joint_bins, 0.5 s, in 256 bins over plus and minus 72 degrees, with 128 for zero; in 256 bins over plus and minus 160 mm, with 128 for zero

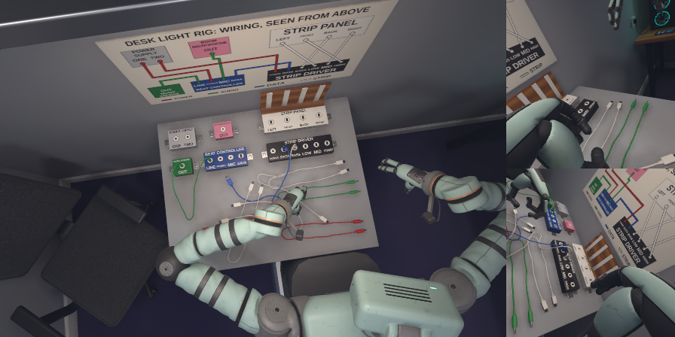R joints 77 76 -22 132 126 -106 74, 420 -166 256, -1 0 -100, 82 58 0, 81, tips 13 -10 103, 18 89 104, 3 90 105. L joints 69 75 -37 140 103 -74 82, 393 95 170, -20 -33 -92, -86 51 0, 12, tips 14 -22 90, 14 -57 91, 5 -37 63. Torso joints 162. Base. Camera 355 237 1150, 17 -1 -99, -14 -99 -2

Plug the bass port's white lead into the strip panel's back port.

128 128 128 128 128 128 128 255 128 128 128 128 128 128 128 128 128 87 137 150 126 160 157 74 38 128 128 128 128 128 128 128 128 128 128 128 128 128
